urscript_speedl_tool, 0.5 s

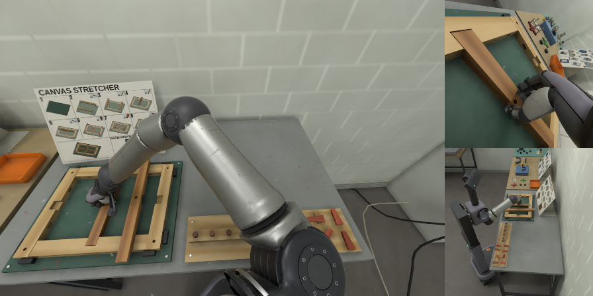R -389 570 253, -1 100 7, -100 -1 -7, 24, tips 12 20 104, 17 56 105, 2 56 105, -11 56 102. Base. Head -43 48. Camera 587, 0 74 67, 100 0 0

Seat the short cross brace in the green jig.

speedl(in_tool([0.000, 0.000, 0.000, 0.00, 0.00, 0.00]), a=5)
rq_move(164)
set_thumb([-0.005, -0.081, 0.036])
set_index([0.000, 0.055, 0.020])
set_middle([-0.001, 0.026, 0.008])
set_ring([-0.003, 0.018, 0.003])
set_base([0.000, 0.000, 0.000])
set_head([0.00, 0.00])
